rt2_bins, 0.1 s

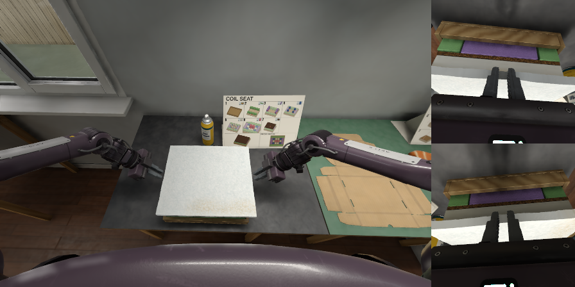R 442 -176 155, 0 52 -85, -100 2 1, 13. L 451 242 156, -1 -52 -85, 100 -2 0, 14. Base. Head 0 54. Camera 131 0 816, 59 0 -81, 0 -100 0

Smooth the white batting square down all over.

0 128 128 131 128 128 128 224 127 128 131 128 128 128 223 128 128 128 128 128
